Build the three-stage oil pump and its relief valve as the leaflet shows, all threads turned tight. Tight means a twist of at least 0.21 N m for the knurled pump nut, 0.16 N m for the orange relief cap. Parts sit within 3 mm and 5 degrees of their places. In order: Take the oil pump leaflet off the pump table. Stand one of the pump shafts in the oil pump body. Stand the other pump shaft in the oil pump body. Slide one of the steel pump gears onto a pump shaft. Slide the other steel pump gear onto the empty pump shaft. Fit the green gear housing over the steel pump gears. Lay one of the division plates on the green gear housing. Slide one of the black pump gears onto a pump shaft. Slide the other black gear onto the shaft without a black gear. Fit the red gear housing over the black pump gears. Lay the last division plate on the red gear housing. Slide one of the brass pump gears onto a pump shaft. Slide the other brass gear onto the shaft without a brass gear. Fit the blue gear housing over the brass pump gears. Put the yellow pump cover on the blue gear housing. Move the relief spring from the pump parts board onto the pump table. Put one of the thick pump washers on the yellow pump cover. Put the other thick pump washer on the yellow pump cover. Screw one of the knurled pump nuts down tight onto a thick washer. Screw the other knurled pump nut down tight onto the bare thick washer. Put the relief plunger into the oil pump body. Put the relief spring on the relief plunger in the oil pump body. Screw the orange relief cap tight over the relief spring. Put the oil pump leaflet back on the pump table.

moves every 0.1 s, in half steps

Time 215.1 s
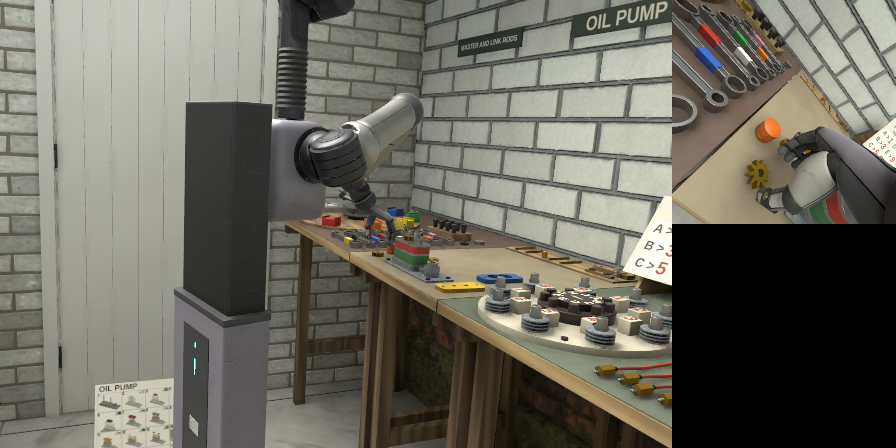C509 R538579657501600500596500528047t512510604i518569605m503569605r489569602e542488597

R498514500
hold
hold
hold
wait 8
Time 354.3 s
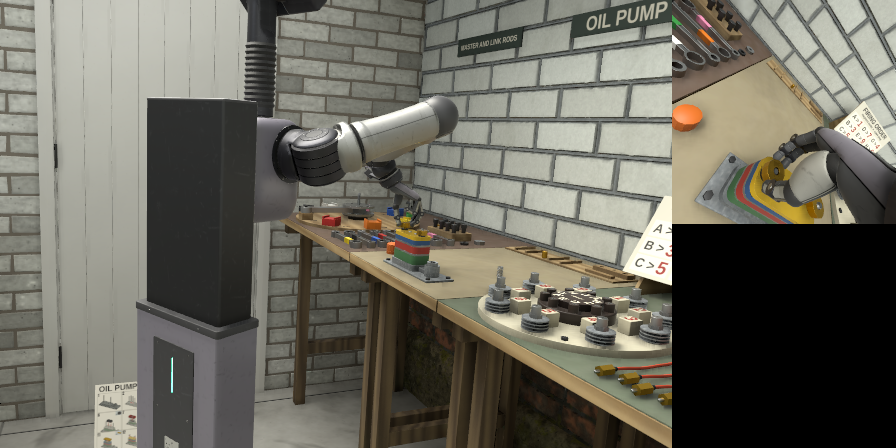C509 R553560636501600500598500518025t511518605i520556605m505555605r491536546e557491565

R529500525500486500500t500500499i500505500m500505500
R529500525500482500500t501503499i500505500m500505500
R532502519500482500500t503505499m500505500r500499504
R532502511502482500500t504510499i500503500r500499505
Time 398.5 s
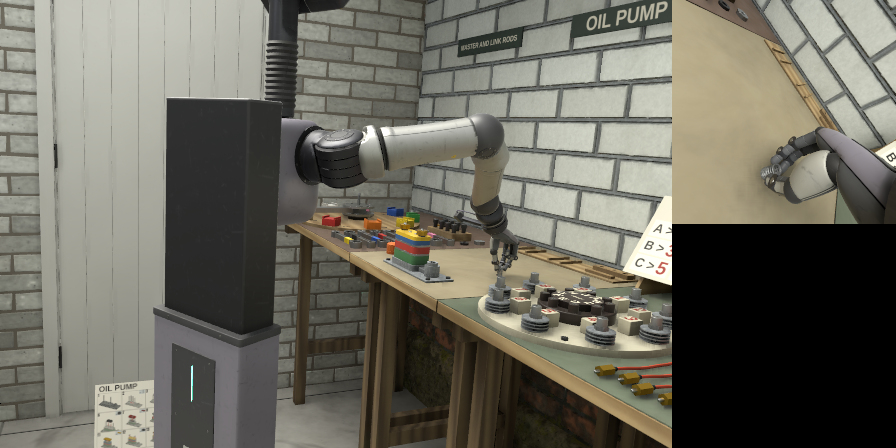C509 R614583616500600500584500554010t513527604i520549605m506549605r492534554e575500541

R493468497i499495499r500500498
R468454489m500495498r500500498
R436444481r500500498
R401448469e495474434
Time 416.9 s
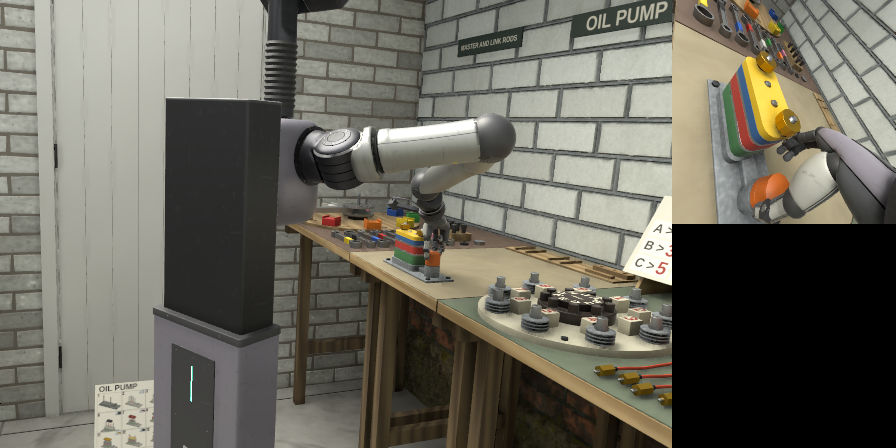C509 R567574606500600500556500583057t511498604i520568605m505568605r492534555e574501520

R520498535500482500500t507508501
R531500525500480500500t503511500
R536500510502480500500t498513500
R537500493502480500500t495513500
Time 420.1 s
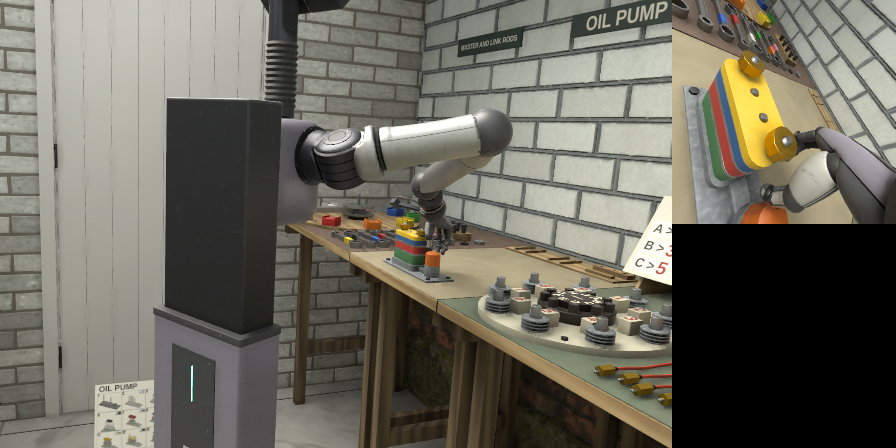C509 R569575611500600500563500578041t512514604i520568605m505568605r492534555e575498527

R464498435t501494501
R493496424500494500500
R506498440498462500500t500497500e483546391
R506498464498426500500t499498500e479542404
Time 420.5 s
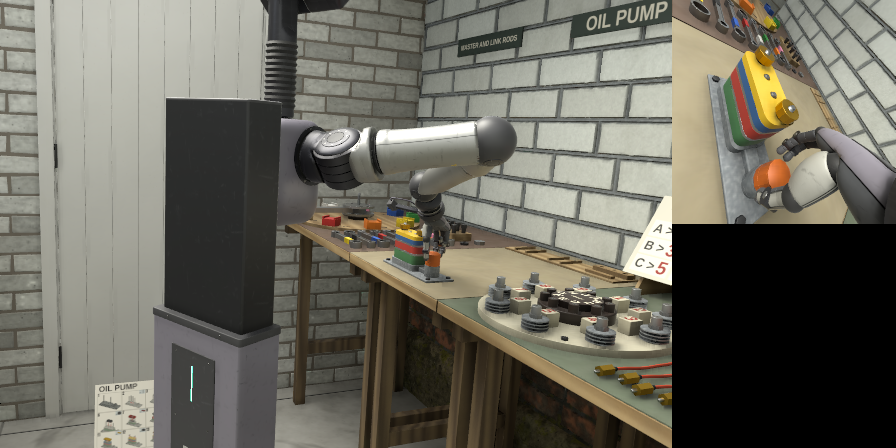C509 R567575601500600500556500583047t513509605i520568605m505568605r492534555e574502515

R500500486500402500500t499500500e481522436
R498498498502394500500t499501500e487486470
R500496502504410497500e491466497
R503494504504442497500
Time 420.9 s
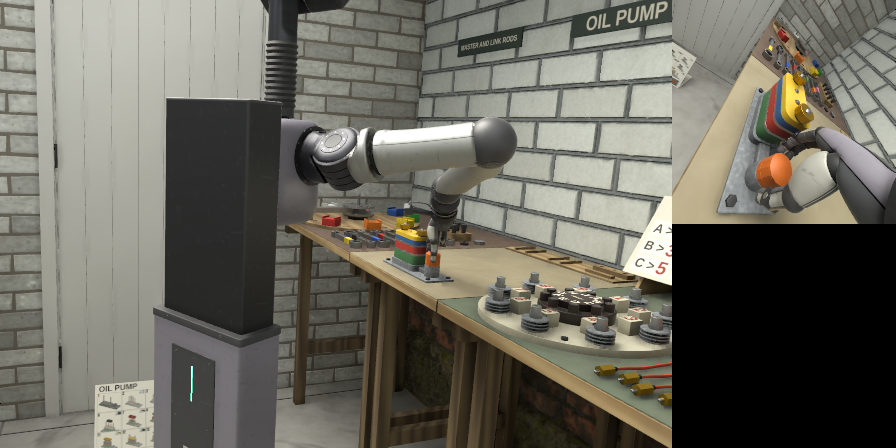C509 R567575600499600499508501600046t512509605i520568605m505568605r492534555e571503508

hold
hold
hold
hold
hold
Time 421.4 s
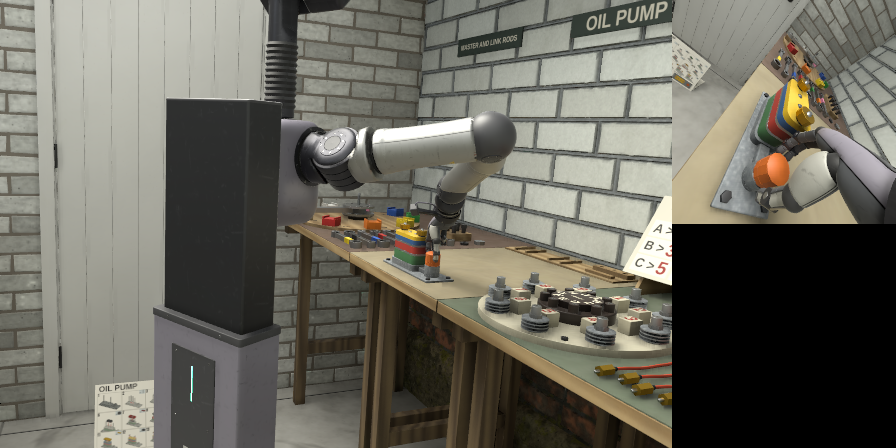C509 R567574600500600500500500600046t512509605i520568605m505568605r492534555e571500509

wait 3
R498500502500504500500t500505500i500495501m500496501
R498498502502508500500
R498498502500512500500t500505500i500495500m500495500
R498498500500516500500t500505500i500494500m500494500
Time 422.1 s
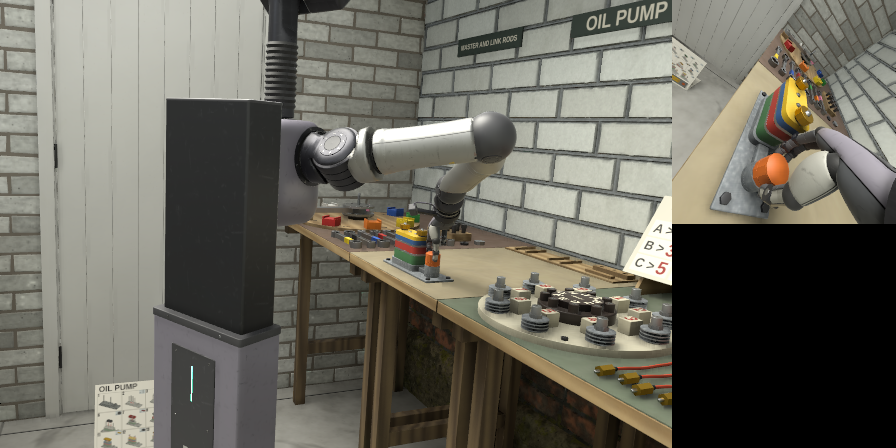C509 R567574600500600500503500600037t512514605i520563606m505564606r492534555e571500509

R498500500500524500500t500505500i500493500m500495500
R498500500500532500500t500505500i500499500m500495500
R498500500500540500500t501504499i499496499m500498499
R498500500500546500500t502514497i499492498m500494498r500500498
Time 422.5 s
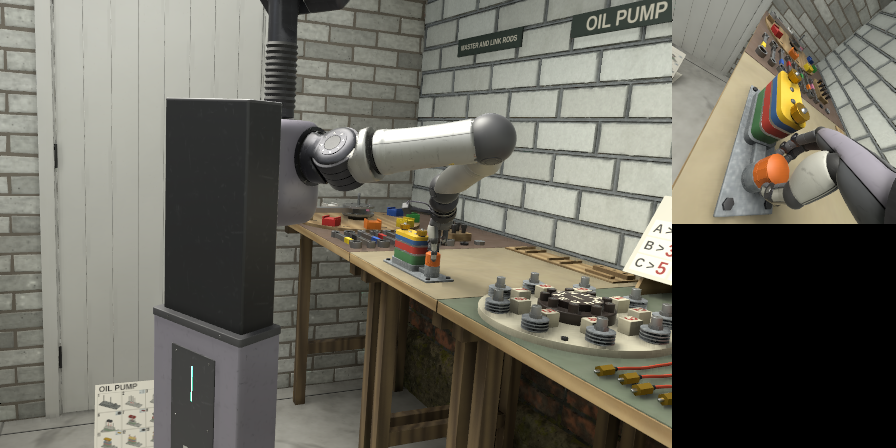C509 R567574600500600500520500598032t512517605i520561606m506561606r492534555e571501508

R498500500500550500500t503523494i498487497m499489496
R500498500500552500500t504525492i498486496m499486495r500500497
R500498500500554500500t505525492i498485496m499485495
R500498500502554498500r500500498
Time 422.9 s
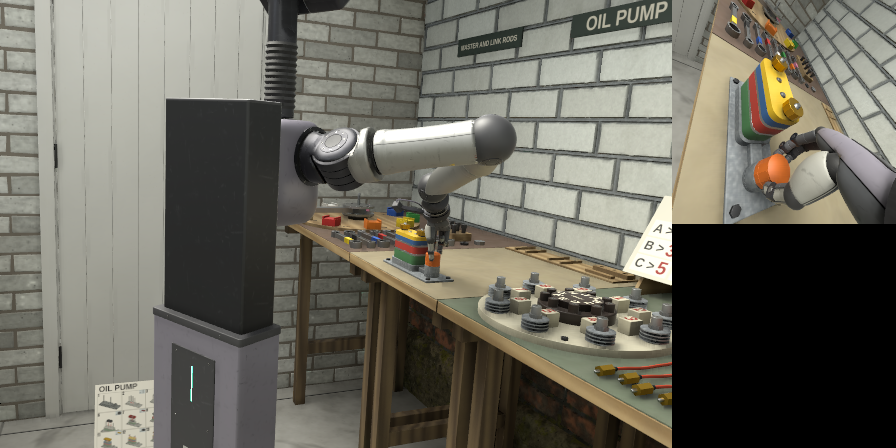C509 R567574600500600500546500589029t510519604i522559605m505561605r492534552e572502510

R500498500502554498500r500500498
R500498500502552500500t507525492r500500498
R500498500500544500500
R500498500500534500500t509525492i496486496r500500498
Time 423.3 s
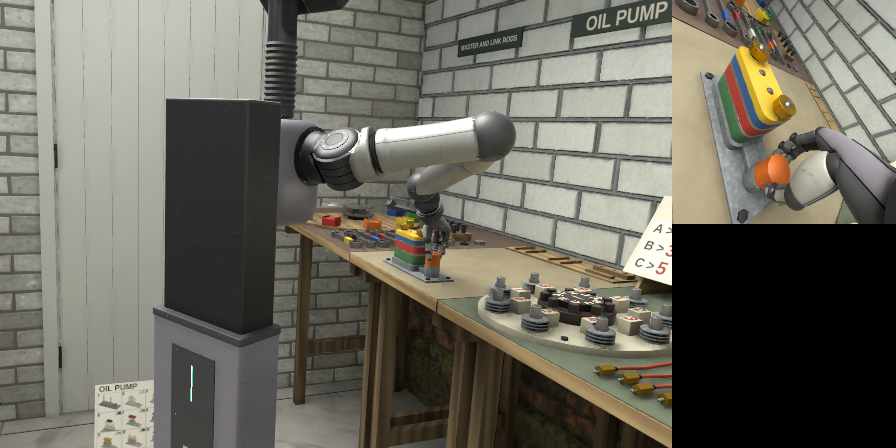C509 R567574600500600501565499576028t508519604i522558605m505560605r492534550e573500516

R500498500500526500500
R500498500500520500500t511525492r500501498
R498498500500498500500
hold
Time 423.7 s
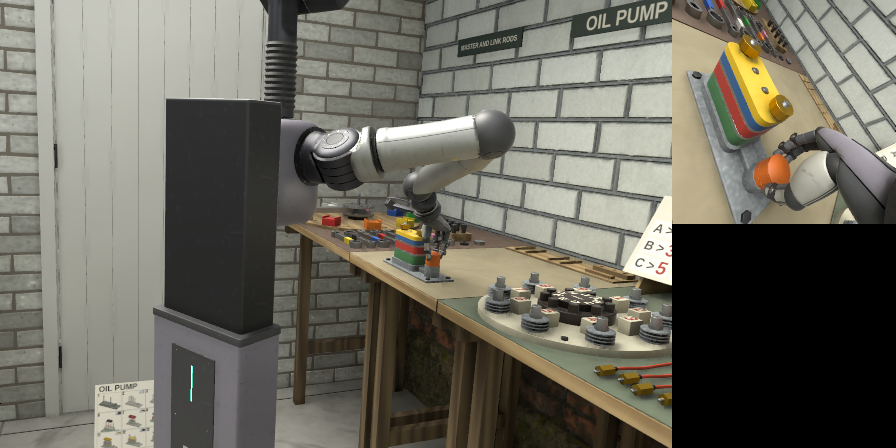C509 R567574600500600501571499570028t508519604i522558605m505560605r492535548e574499518

Rt513526492i496486496r500501499
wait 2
Rt509520495i497489497m500490497r500501500
Rt503507499i499496499m500496499r500500501
Rt500499500i500501500m500501500r500499500
Rt500498500i500502500m500502500r500499500
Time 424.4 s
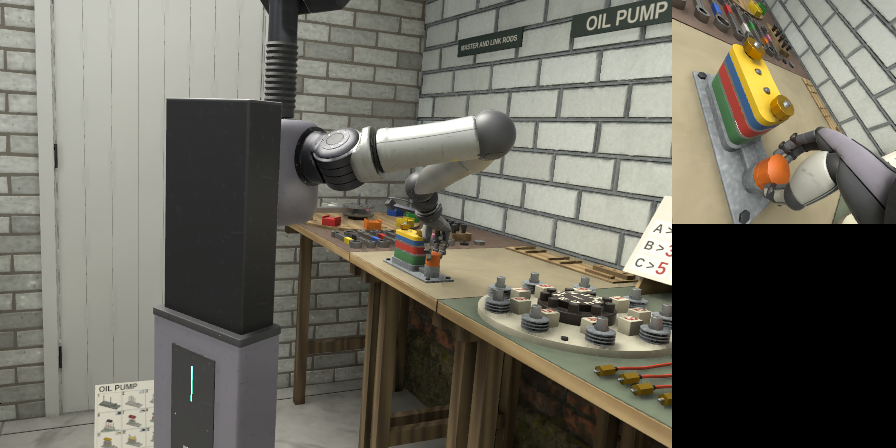C509 R567574600500600501569499572032t508517604i522560606m505562606r492535547e574499517

Rt501497500i500503500m500503500
Rt501496500i500504500m500504500
Rt502490500i499512500m500511500r500499504
Rt502492500i499509500m500507500
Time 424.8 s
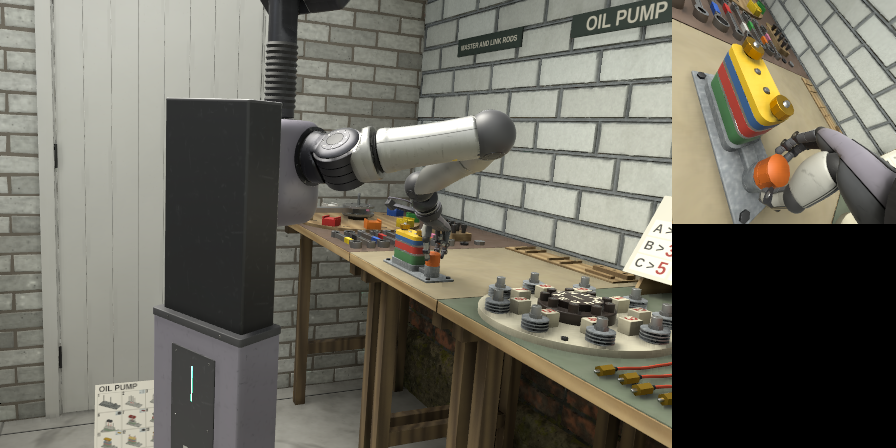C509 R567574600500600501570499572047t510510605i521569606m505569606r492534549e574499517

Rt502495500r500499505
Rt502499500i499501500r500500505
R498498500
R498488500
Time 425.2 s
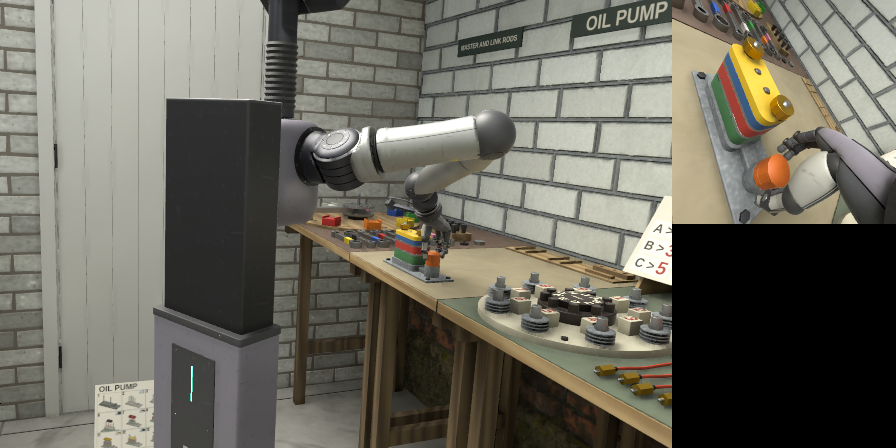C509 R567574600500600501570499572051t512507604i520571606m505571606r492534555e574499517

R500472500
R505448503
R511424504
R517410495
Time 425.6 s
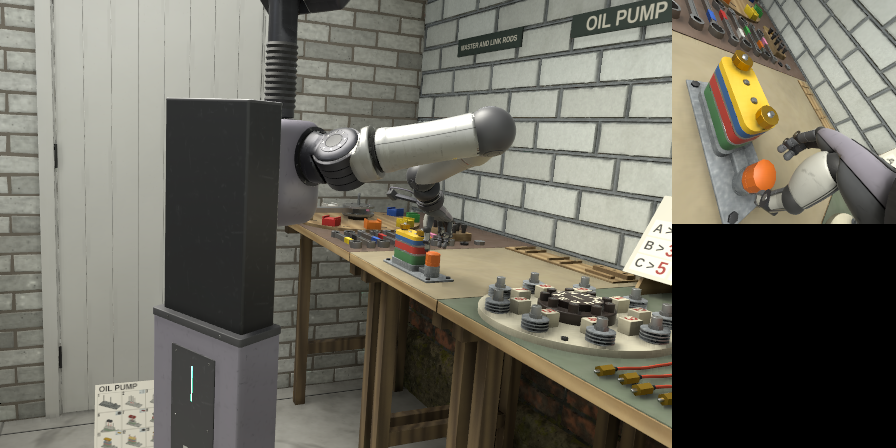C509 R568567600500600501570499572051t512507604i520571606m505571606r492534555e573498515

R519404482
R516416467
R509432456
R501454459
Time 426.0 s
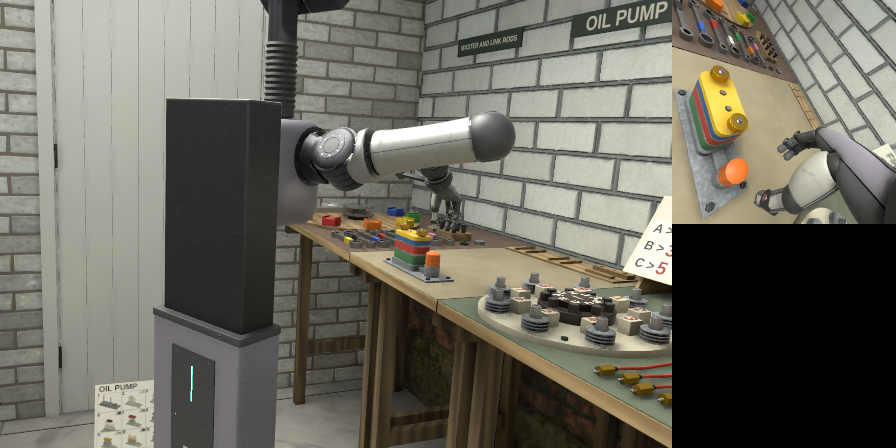C509 R571554595500600501570499572051t512507604i520571606m505571606r492534555e570500505

R494472468
R495484481
hold
hold
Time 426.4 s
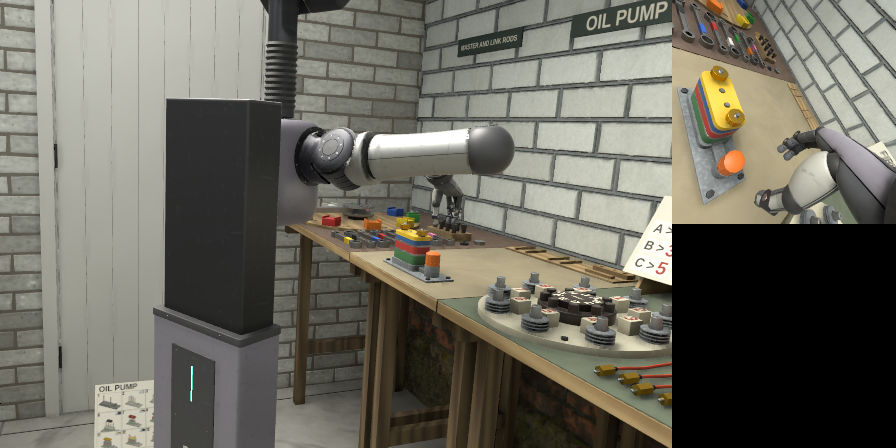C509 R570551592500600501570499572051t512507604i520571606m505571606r492534555e568506500

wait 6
Ri500501500
Rt500496500i499505500m500503500r500499505
Rt500489500i498511500m499509500r499500521
Rt500485499i498514499m499515500r498522542
